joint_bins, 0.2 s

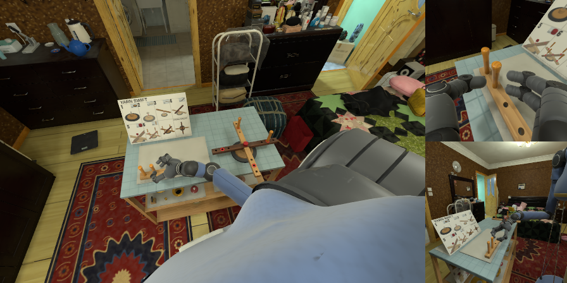R joints -10 16 -14 114 -28 -34 109, 664 -44 104, 69 52 -50, 60 -80 0, 36, tips 0 -30 159, 15 28 161, -15 29 160. Torso joints 873. Base. Head -34 52. Camera 115 -48 941, 50 -34 -79, -56 -83 0

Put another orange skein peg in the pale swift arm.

128 128 128 127 129 128 127 60 128 128 128 128 128 128 128 128 128 128 128 128 128 128 128
